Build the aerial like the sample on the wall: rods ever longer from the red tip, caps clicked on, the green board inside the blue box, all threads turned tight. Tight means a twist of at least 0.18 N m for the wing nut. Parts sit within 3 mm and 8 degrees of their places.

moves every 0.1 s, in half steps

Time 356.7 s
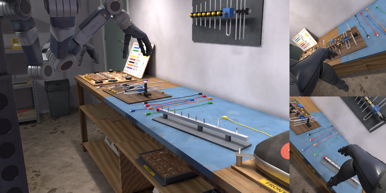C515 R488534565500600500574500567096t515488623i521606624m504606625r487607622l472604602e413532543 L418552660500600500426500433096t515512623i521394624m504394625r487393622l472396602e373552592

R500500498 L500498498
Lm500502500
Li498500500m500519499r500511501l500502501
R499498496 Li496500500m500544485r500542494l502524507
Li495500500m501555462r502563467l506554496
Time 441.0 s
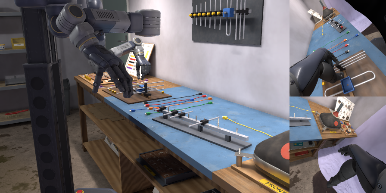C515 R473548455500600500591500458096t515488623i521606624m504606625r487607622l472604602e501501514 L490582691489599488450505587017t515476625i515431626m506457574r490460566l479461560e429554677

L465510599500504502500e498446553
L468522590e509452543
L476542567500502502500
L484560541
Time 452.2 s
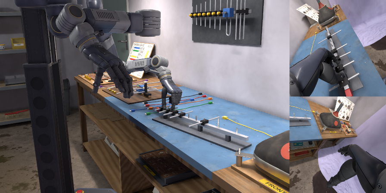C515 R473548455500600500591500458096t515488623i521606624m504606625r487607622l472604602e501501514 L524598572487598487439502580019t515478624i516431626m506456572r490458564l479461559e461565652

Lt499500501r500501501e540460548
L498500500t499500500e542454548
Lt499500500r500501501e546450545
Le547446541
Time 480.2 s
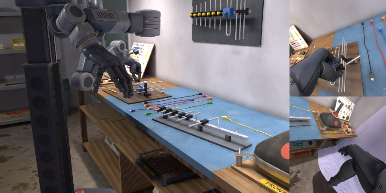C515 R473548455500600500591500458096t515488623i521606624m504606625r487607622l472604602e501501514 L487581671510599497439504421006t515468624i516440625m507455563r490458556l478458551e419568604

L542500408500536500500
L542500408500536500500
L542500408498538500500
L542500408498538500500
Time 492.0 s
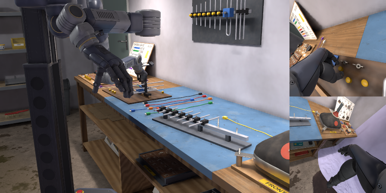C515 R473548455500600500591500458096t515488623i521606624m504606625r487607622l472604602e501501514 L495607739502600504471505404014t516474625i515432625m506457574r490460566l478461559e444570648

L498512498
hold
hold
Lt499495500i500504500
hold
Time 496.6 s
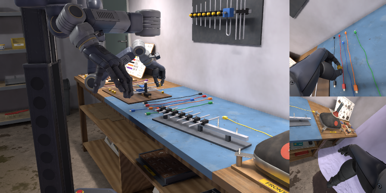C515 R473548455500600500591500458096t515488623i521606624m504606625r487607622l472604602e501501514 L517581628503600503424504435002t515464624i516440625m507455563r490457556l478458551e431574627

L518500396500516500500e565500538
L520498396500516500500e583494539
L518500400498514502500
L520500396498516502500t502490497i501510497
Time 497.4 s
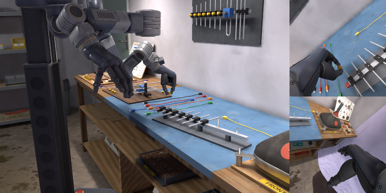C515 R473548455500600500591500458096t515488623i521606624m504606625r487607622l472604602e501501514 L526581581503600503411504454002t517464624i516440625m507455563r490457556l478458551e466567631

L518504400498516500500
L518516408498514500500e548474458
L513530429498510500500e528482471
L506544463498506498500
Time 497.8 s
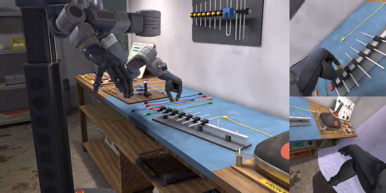C515 R473548454500600500591500458096t515488623i521606624m504606625r487607622l472604602e501501514 L530586563503600502408503462002t517464624i516440625m507455563r490457556l478458551e477562622

L500540488
L498520500
hold
hold
hold
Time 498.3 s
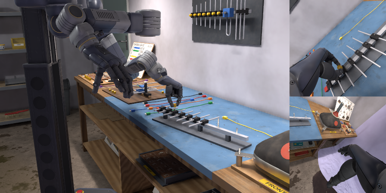C515 R473548455500600500591500458096t515488623i521606624m504606625r487607622l472604602e501501514 L530590562503600502407504463002t517464624i516440625m507455563r490457556l478458551e475563622

hold
L499500504t499490497
L499500506
hold
hold
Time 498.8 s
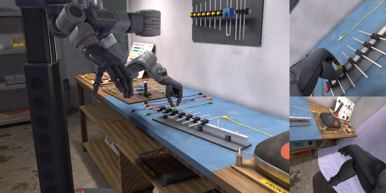C515 R473548455500600500591500458096t515488623i521606624m504606625r487607622l472604602e501501514 L530590563503600502407504462002t516464624i516440625m507455563r490457556l478458551e475563622

hold
L498506500
L498512500
L498512502
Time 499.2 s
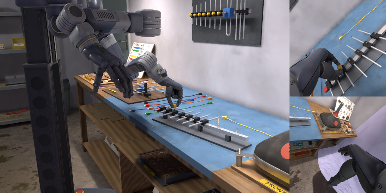C515 R473548455500600500591500458096t515488623i521606624m504606625r487607622l472604602e501501514 L530591563503600502407504463002t515464624i516440625m507455563r490457556l478458551e474563622

L498510502
L498510502
L498510502
L498506502
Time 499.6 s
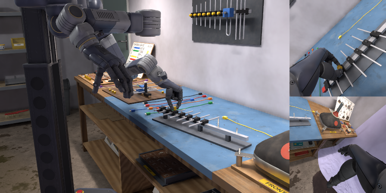C515 R473548455500600500591500458096t515488623i521606624m504606625r487607622l472604602e501501514 L530594563503600502407504463002t515464624i516440625m507455563r490457556l478458551e473564622

hold
hold
Lt500492498i501508498
Lt500497499i500503499
Lt500501500i500499500
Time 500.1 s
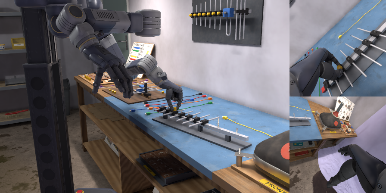C515 R473548455500600500591500458096t515488623i521606624m504606625r487607622l472604602e501501514 L530594563503600502407504463002t515465624i515439625m507455563r490457556l478458551e473564622

Lt500502500i500498500
Lt500503500i500497500
Lt500504500i500496500
Lt500507500i500495500m500502503r500502504l500502504
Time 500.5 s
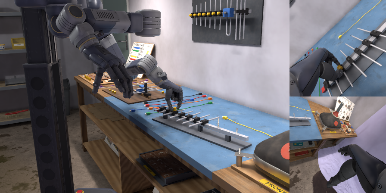C515 R473548455500600500591500458096t515488623i521606624m504606625r487607622l472604602e501501514 L530594563503600502407504463008t515468624i516436625m507455563r490457556l478458551e473564622

Li500497500m500501504r500501504l500501503
Lm500501508r500502507l501502506
Lm500501507l500500503
L498494500m500502504r500500504l500500503
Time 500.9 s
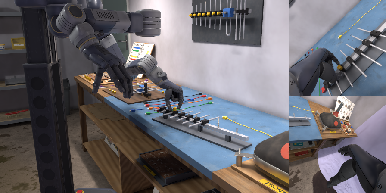C515 R473548455500600500591500458096t515488623i521606624m504606625r487607622l472604602e501501514 L530594563503600502407504463014t515474624i516433625m507457570r490459563l478460556e473564622

L498472500m500500502r500500502l500500502
L497446507m500500502r500500502
L490430526500502500500
L482430552500506500500m500499502r500500501l501500501
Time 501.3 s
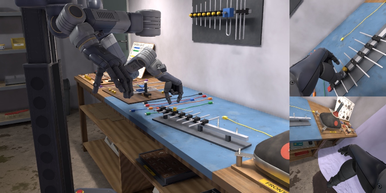C515 R473548454500600500591501458096t515488623i521606624m504606625r487607622l472604602e501501514 L529584565503600501407504463013t515474624i516433625m507457573r490459565l478460558e475563623

L474454577500508500500e471518549
L467478596500510500500e441530560
L465494607500510500500l500501501e410536557
L465498609500510500500
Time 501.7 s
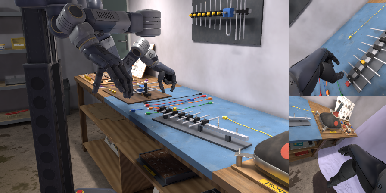C515 R473548455500600500591501458096t515488623i521606624m504606625r487607622l472604602e501501514 L523578584504600501405504470014t515474624i516433625m507456574r490459566l479461559e462569634

L465500607502510500500
L467500607502510500500
L473498608502510500500
L479498611502508500500
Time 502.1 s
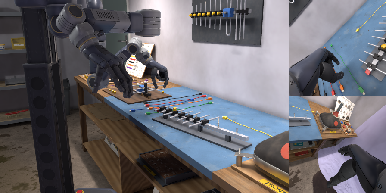C515 R473548455500600500591500458096t515488623i521606624m504606625r487607622l472604602e501501514 L516577607504600500403504477014t515474624i516433625m507456574r490459566l479461560e431574628

L486502612502510500500
L490502613502510500500
L494500614502510500500
L500500613502510500500
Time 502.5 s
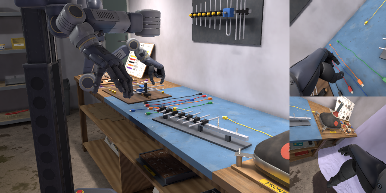C515 R473548455500600500591500458096t515488623i521606624m504606625r487607622l472604602e501501514 L514578632504600500401504484014t515474624i516433625m507456574r490459566l479461560e424572619

L504500613500510498500
L508498612500508498500
L512498612502508500500
L518500611502508500500
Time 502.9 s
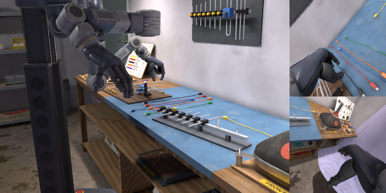C515 R473548455500600500591500458096t515488623i521606624m504606625r487607622l472604602e501501514 L516578656504600500401504491014t515474624i516433625m507456574r490459566l479461560e434574627

L520500610500508500500
L520498610500508500500
L519500608500508500500e533482582
L519502606500508498500
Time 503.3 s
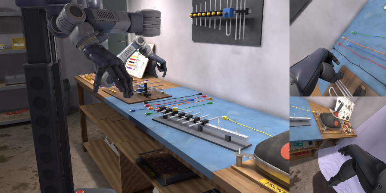C515 R473548455500600500591500458096t515488623i521606624m504606625r487607622l472604602e501501514 L521578680504600500400504498014t515474624i516433625m507456574r490459566l479461560e443571644

L518512600502508498500
L517524591502506500500
L513544571502504500500
L508558547
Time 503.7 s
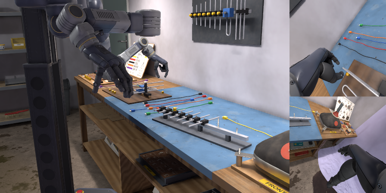C515 R473548455500600500591500458096t515488623i521606624m504606625r487607622l472604602e501501514 L525584700504600500400504503014t515474624i516433625m507456574r490459566l479461560e448567656

L504566526
L499568508500502500500
L498564500
L498554498
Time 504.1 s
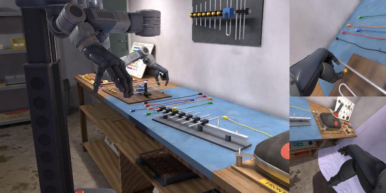C515 R473548455500600500591500458096t515488623i521606624m504606625r487607622l472604602e501501514 L525598704504600499400504504014t515474624i516433625m507456574r490459566l479461560e447568654

L500532498
L500510498
hold
hold
hold
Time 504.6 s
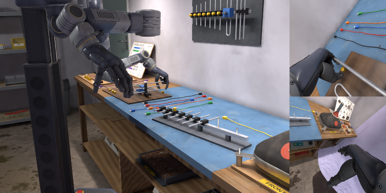C515 R473548455500600500591500458096t515488623i521606624m504606625r487607622l472604602e501501514 L525602703504600500400504504014t515474624i516433625m507456574r490459566l479461560e447568653

hold
L497498496
hold
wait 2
L501508504
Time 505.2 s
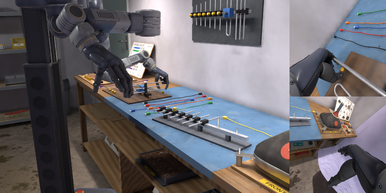C515 R473548455500600500591500458096t515488623i521606624m504606625r487607622l472604602e501501514 L525602703504600500400504504014t515474624i516433625m507456574r490459566l479461560e447568653

L501518508
L501522508
L500520502
L499514494
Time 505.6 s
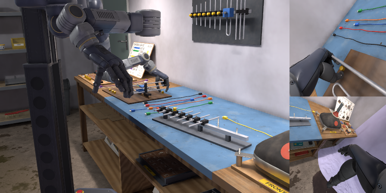C515 R473548455500600500591500458096t515488623i521606624m504606625r487607622l472604602e501501514 L526607704504600499400504504014t515474624i516433625m507456574r490459566l479461560e447568653

L498506490
L497502492
hold
hold
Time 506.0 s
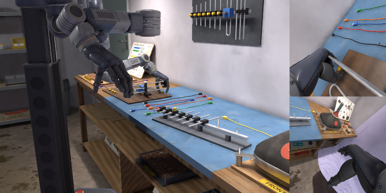C515 R473548455500600500591500458096t515488623i521606624m504606625r487607622l472604602e501501514 L526608703504600500400504504014t515474624i516433625m507456574r490459566l479461560e447569652

Lt500496500i500504500
Lt500495500
Lt500495500i500505500
Lt500495500i500505500
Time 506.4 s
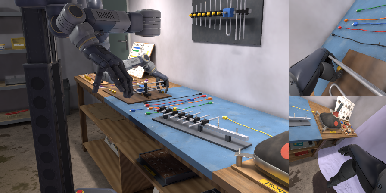C515 R473548455500600500591500458096t515488623i521606624m504606625r487607622l472604602e501501514 L526608703504600500400504504007t515469625i516437625m507456574r490459566l479461560e447569652

Lt500496500i500505500
Lt499495500i500505500
Lt500499500i500501500
Lt500495498i501505498m499500499l500500499
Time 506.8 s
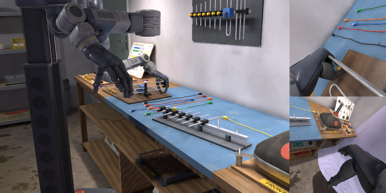C515 R473548455500600500591500458096t515488623i521606624m504606625r487607622l472604602e501501514 L526608703504600500400504504004t515467625i515440626m507456574r490459566l479461560e447569652

Lt501491497i502509497m500500497r500500497l501500497
Lt501488496i502511496
L498496500m500500497r500500497l501499497
L498484500m500500497r500500497l501500497
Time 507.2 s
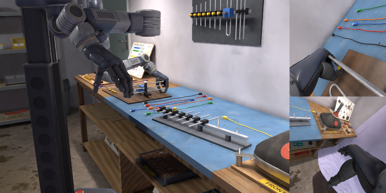C515 R473548455500600500591500458096t515488623i521606624m504606625r487607622l472604602e501501514 L526608703504600499400504504002t515466624i516442625m506456571r490460562l479461556e447569652

L498470500i501510497m500500497l500500498
L498464500m500500497r500500497l500500498
L498466500
L500478500m500500497r500499497l500499498
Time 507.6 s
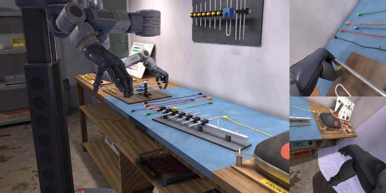C515 R473548455500600500591500458096t515488623i521606624m504606625r487607622l472604602e501501514 L526601703504600500400504504002t515466624i516441625m507456568r490460559l479461554e447568653

hold
hold
Li502511496m500500497r499499498l500499499
L498494498
L498470498
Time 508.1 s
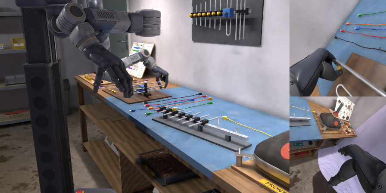C515 R473548455500600500591500458096t515488623i521606624m504606625r487607622l472604602e501501514 L526600703504600500400504504002t515466624i516442625m507456564r490458557l478459552e447568653

L498444498m500499499r500499499l500499499e501494516
L498424498e504490524
L497412494500500500500e510486527
L497406492
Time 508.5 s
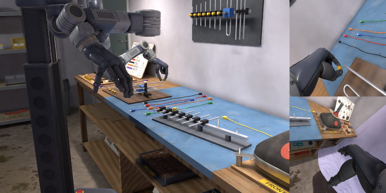C515 R473548455500600500591500458096t515488623i521606624m504606625r487607622l472604602e501501514 L526585703505600500400505503002t515466624i516442625m507455563r490457556l478458551e448566657

L496406486
L496406476
L494408464
L491422443
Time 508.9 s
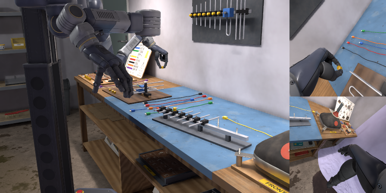C515 R473548455500600500591500458096t515488623i521606624m504606625r487607622l472604602e501501514 L525565698505600500400505503002t515466624i516442625m507455563r490457556l478458551e452562663

L490442423500502500500
L487470405
L485492395498502500500
L484500389
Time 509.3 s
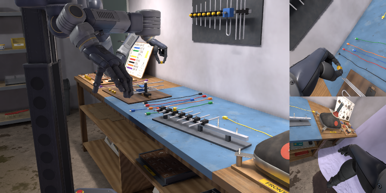C515 R473548455500600500591500458096t515488623i521606624m504606625r487607622l472604602e501501514 L523557678505600500400505505002t515466624i516442625m507455563r490457556l478458551e452565657

L485500391498502500500e485520460
L485500391e486516464
L486498391500504500500
L488498390
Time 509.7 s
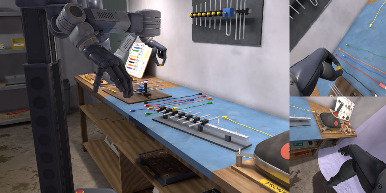C515 R473548455500600500591500458096t515488623i521606624m504606625r487607622l472604602e501501514 L520557654505600500400505506002t515466624i516442625m507455563r490457556l478458551e449569648

L488500390498502500500
L490500390
L495500391498502502500
L499500393
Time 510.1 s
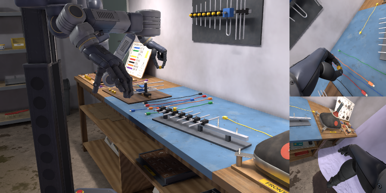C515 R473548455500600500591500458096t515488623i521606624m504606625r487607622l472604602e501501514 L518557630504600499400504507002t515466624i516442625m507455563r490457556l478458551e450571642

L505498392500504500500
L509498391
L513500393e554484497
L517500394498502500500e564478494
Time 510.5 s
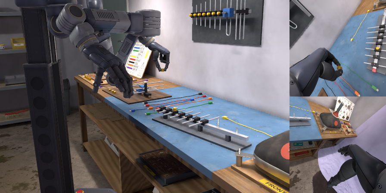C515 R473548455500600500591500458096t515488623i521606624m504606625r487607622l472604602e501501514 L521557606504600500400504509002t515466624i516442625m507455563r490457556l478458551e459569641

L522498395e570476485
L526498395498502498500e571472472
L530498396
L536500399500504500500t502489497i501510497
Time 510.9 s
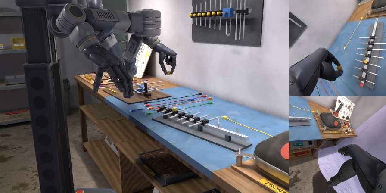C515 R473548455500600500591500458096t515488623i521606624m504606625r487607622l472604602e501501514 L527557583504600499401504510002t515466624i516442625m507455563r490457556l478458551e475563635

L541500402
L545498404498502498500
L550498405498502498500
L552498407
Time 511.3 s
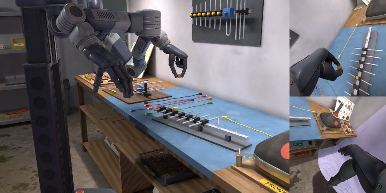C515 R473548455500600500591500458096t515488623i521606624m504606625r487607622l472604602e501501514 L537557561504600500401504512002t516465624i516441625m507455563r490457556l478458551e487554623

L552500409498502498500
L552504411498504498500e534454446
L549508415e528452447
L546518422
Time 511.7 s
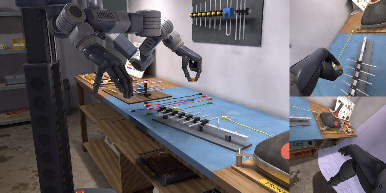C515 R473548454500600500591500458096t515488623i521606624m504606625r487607622l472604602e501501514 L548558541504600500401504514002t516465624i516441626m507455563r490457556l478458551e494544610

L542530431498502498500
L532548448
L523558466
L512566484
